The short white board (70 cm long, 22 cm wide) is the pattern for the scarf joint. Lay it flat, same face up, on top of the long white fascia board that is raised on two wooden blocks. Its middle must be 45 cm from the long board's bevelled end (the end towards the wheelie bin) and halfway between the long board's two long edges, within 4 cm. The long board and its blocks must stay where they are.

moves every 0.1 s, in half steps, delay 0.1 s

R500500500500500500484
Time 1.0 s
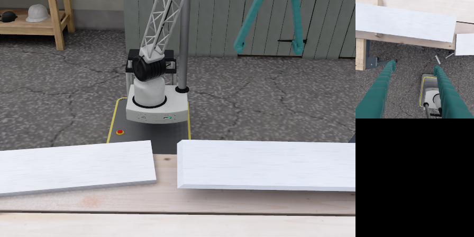C534 R590636559500600500400500498190e514570655

R490504496496502500500
R474510489491506499469
R456518482484512498500
R441528473477514497460
R428534467471516497466
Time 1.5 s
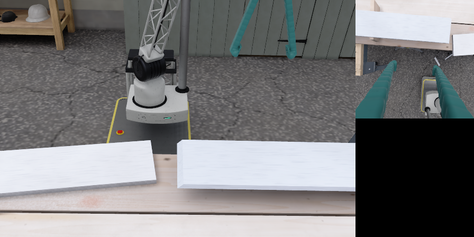C534 R584640556500600493400501504173e509567661

R417540461466520497460
R411544459465520495500
R408544461463520494462
R407546459463520494500
R407544459463520494464
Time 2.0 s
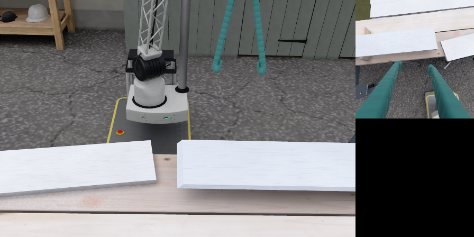C534 R562652546501594465402509520128e488557685

R407546459465520495500
R403544460467518494467
R404544458468516492500
R403542460469516489469
R403542460473514487500
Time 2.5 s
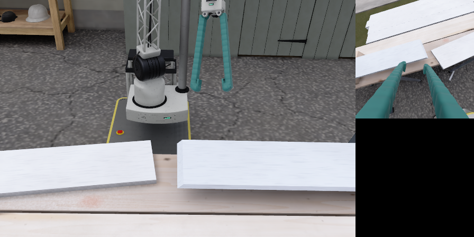C534 R537664534500580440408524531083e473554704

R403542460475514487472
R406540461479512485500
R409538464482510484500
R410534466484508483484
R417532468486508482500
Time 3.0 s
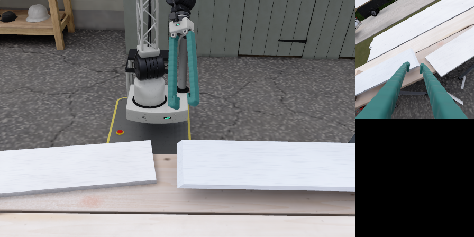C534 R512674524506567426416544533049e468554714

R420530469486508482474
R420530469489506483500
R419526471489506483500
R416520470489506483487
R411518468489506483500
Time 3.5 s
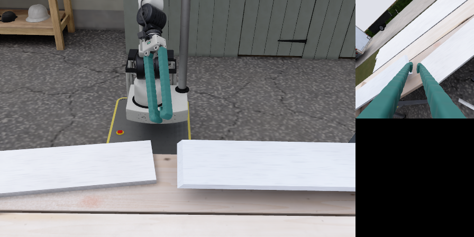C534 R493684516514557419428562530018e468554710

R410520466490508482485
R411520468490508482500
R413522467490506482500
R413524467492506482500
R413522469495504483500
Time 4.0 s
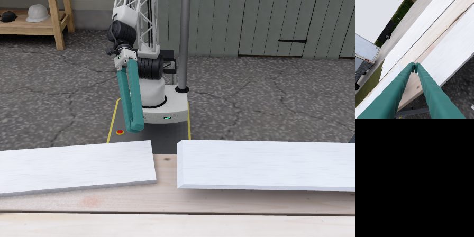C534 R470691507521547414441576527000e465555694

R414522471495502483500
R410522471499502483500
R408522471501500482500
R403520471503498481500
R396524470505496481500
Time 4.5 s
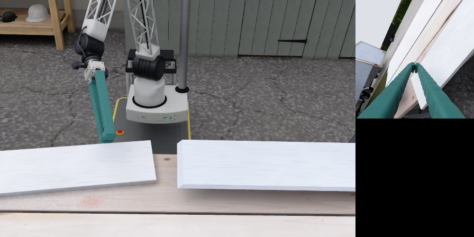C534 R449696500529542414454585526000e452559674

R397524472507494480500
R395528472509494481500
R402528474509494481500
R410526477508494484500
R420524479507494486500
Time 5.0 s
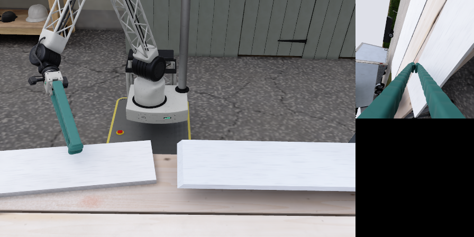C534 R419703492544543421469590531000e429568654

R432520483506496489500
R447516487504496490500
R462510492503498492500
R478506494
hold
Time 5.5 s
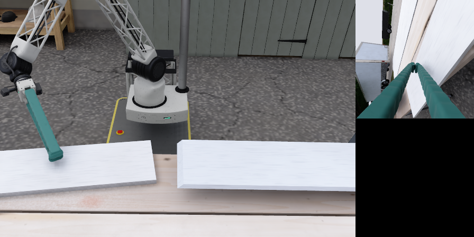C534 R404708489552543426476590535000e411578643

hold
hold
hold
R502516495
R502532488
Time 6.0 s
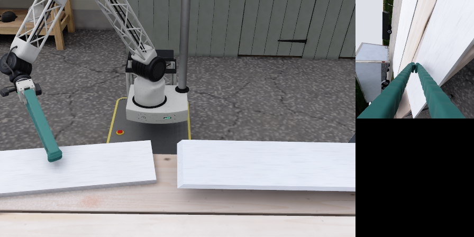C534 R404708489551542425476591535000e411579643

R501536487
R501528491
R501520493
R501514497
R500514511
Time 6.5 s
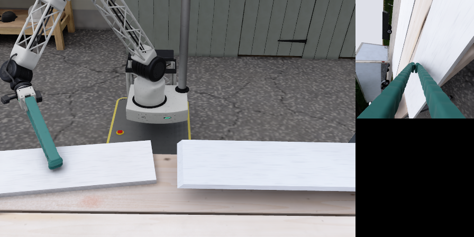C534 R404714486551542425476591535000e408582638

R500514526
R501514545
R500514556
R500514561
R500514561
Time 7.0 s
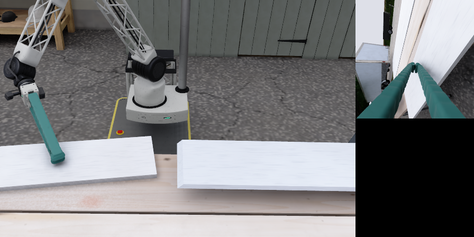C534 R404714495551541424477591534000e409580642

R501514554
R500512541
R498496527
R496478521502498499500
R482468544493498494500
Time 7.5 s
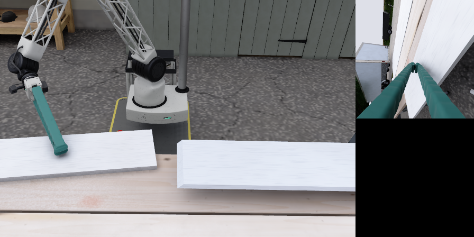C534 R403714505551542425477591535000e410576649

R467474572485500491500
R459484589481500486500
R458490591481498486516
R457494594481498486500
R458498591481498486532
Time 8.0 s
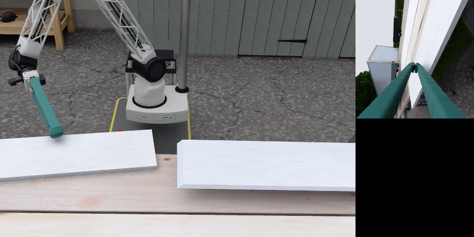C534 R394708526553526420485596522000e400577657

R463518583479496485500
R470538569479496485540
R478558546481496486540
R489562526485496489532
R495558513490496491500
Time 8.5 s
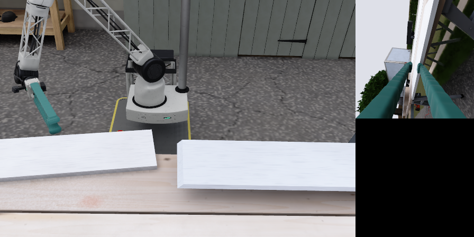C534 R386717543555506417497600505029e375590658

R498540510493498494500
R498520505
hold
hold
hold
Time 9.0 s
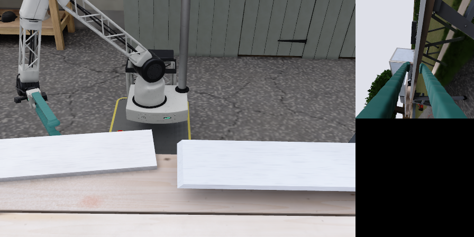C534 R385724545556500417500600500048e362602653

hold
R512500482500498500496
R526500463
R538502445
R541500437
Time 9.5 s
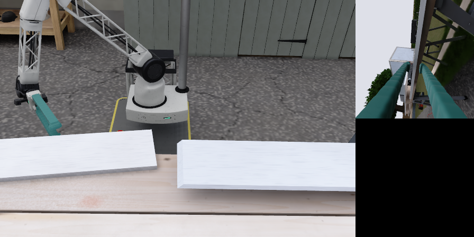C534 R389724540557500418500600500048e364602650

R548500432
R546500433500504500487
R539500443
R530498457
R516498476
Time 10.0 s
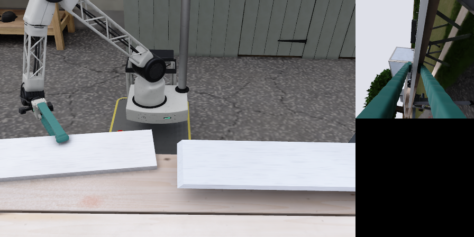C534 R400724523557500418500600500031e372602637

hold
hold
R498500501500500500469
R500500500
hold
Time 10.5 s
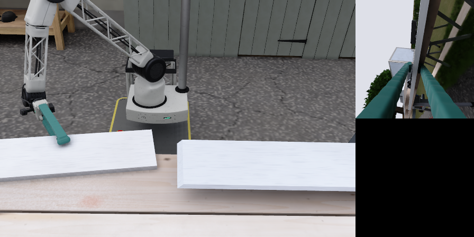C534 R401724521556500417500600500031e374602635

hold
hold
hold
hold
hold
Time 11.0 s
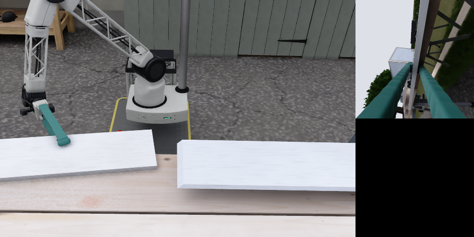C534 R401724521556500417500600500018e374602635

R500498500
R500490500
R500478500
R500462500
R500452500
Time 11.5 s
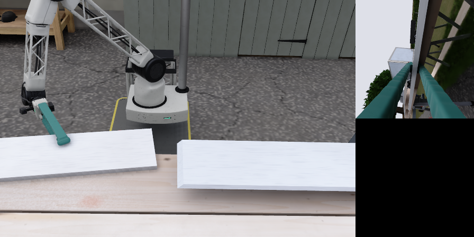C534 R401722521556502417500600502018e376601636

R501446502492500501500
R501446502487500501500
R500456500
R502468499
R503480501
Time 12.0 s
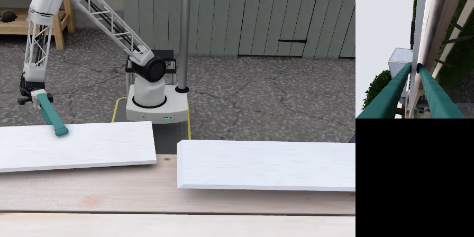C534 R401711521555501417500600501018e383593642

hold
hold
R500492500491506499500
hold
R503494501
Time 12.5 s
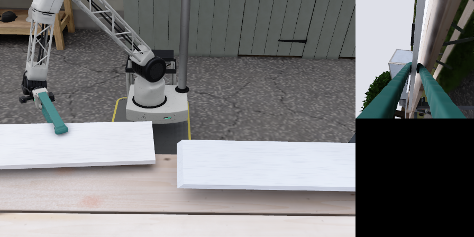C534 R401710521553500415499600500018e384591643

R499492498
R497480497
R502464499493510499500
R506444504
R505430502
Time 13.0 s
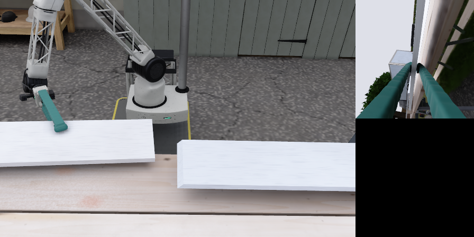C534 R401707521552500415500600500018e386589645

R506414498
R520404496
R552406495
R581420496
R602446490
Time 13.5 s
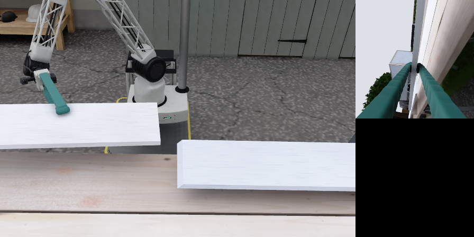C534 R408685520552501415500600501018e402577655

R608474487
R613488490
R618492492
R618494485
R613496481494492500500
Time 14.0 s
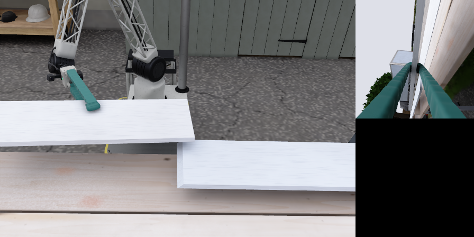C534 R438680517552500415501600501018e422569658

R612494481492500501500
R615494484494502500500
R619494485497494499500
R616494482496492500500
R609494480
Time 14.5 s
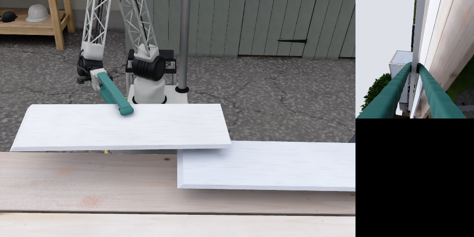C534 R468680512550500413501600501018e439565657

R603496483494498500500
R604494485496494500500
R603492481496492500500
R601494482494494500500
R597494483
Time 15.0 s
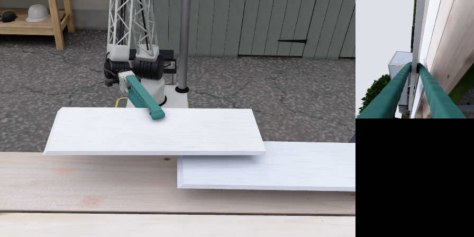C534 R495680507547500412501600501018e455564656

R600496486494496500500
R603492487496494500500
R601494488494494500500
R600494495494494500500
R600494499494494500500
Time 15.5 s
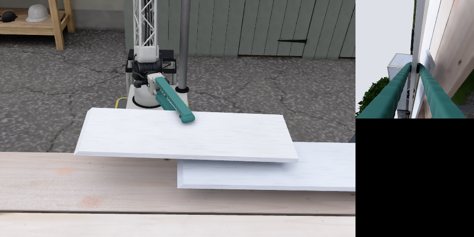C534 R521680504542501409500600501018e471564655

R598492502
R597494505494494500500
R597492505
R598494507492494501500
R600492506492494501500
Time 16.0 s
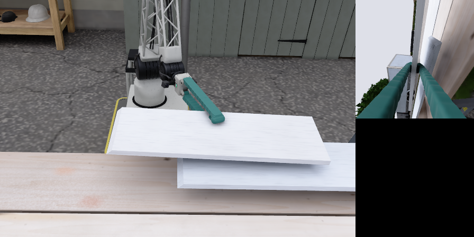C534 R547681505540501408500600501018e485564656

R606492510494494500500
R613492511
R615490510
R612492509
R609490513
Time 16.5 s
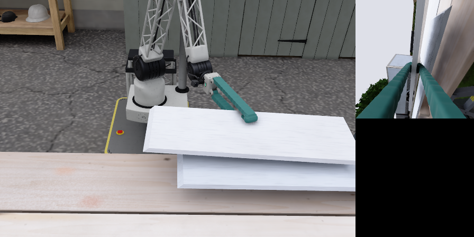C534 R576681508539501408500600501018e501566657

R608492515
R605490512
R597492509
R586492508
R579492508
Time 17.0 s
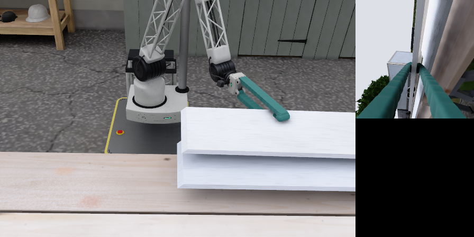C534 R603681511542501409500600501018e515569657

R583492513
R574494510
R554504504
R535520501
R525528503
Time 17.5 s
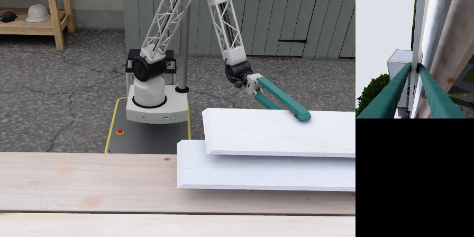C534 R621682514543500410500600501018e525573657

R520532507
R504536498493492499500
R491532493
R491524495
R502514504
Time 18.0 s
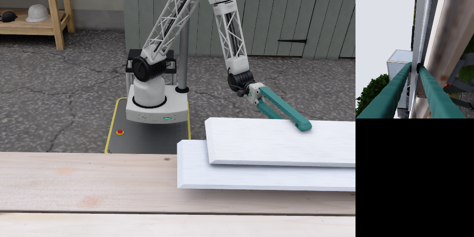C534 R624693513541500409500600500018e534579651

R503514503
R497512497
R497506497
hold
R498496501
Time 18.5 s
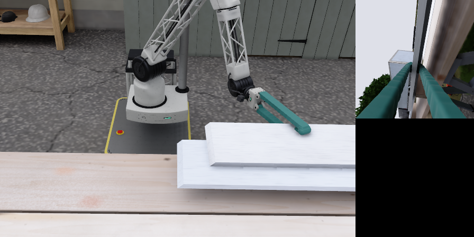C534 R625697514542497409501600497018e540583647

R498496501
R498500501505498502514
hold
hold
hold
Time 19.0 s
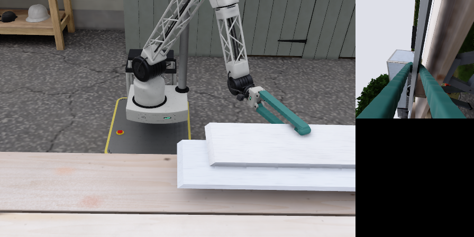C534 R625697514543499410500600499018e538582648

hold
hold
hold
R498502512500508500500
R498500527500516500500
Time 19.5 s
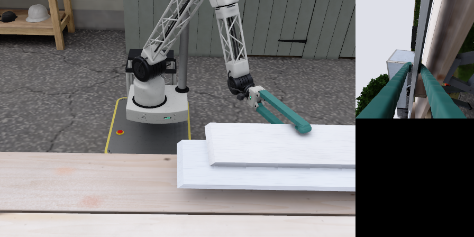C534 R625697514542500409500600500032e538582648

R501500545500524500500
R498498553500530500500
R497500560500536500500
R496500562500538500500
R498502557500534500500
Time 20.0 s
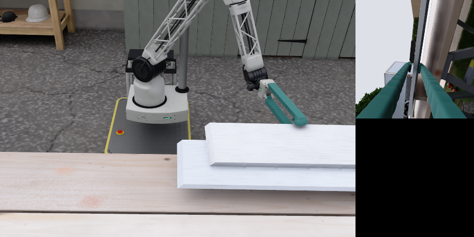C534 R624696527519500402500600500032e550583660

R498500546500528500500
R498500531500520500500
hold
hold
R497500499500500500468
